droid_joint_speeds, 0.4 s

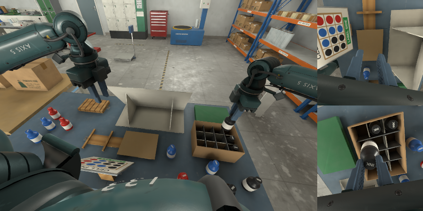R joints 95 26 -98 77 -84 85 -52, 540 -129 217, -1 0 -100, -98 -22 1, 23. L joints 116 82 -96 124 -76 104 -46, 330 348 324, 1 0 -100, 100 0 1, 27. Torso joints 453. Base. Head 23 43. Camera 106 32 586, 67 28 -68, 39 -92 0

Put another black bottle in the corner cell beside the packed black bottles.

[-0.09, -0.06, -0.01, -0.41, -0.01, -0.03, -0.40, 0.85, 0.00, 0.00, 0.00, 0.00, 0.00, 0.00, 0.00, 0.76, 0.000, 0.000, 0.000, 0.000, 0.00, 0.00]
